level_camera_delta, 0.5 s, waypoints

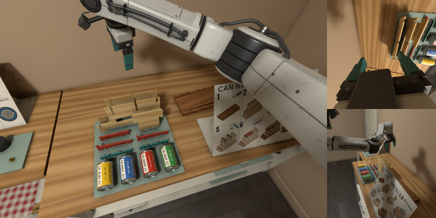R -145 299 474, -12 98 17, 49 21 -84, 94. Base. Camera 605, 0 79 62, 100 0 0

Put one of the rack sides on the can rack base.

R508572401479530489500 B500500500
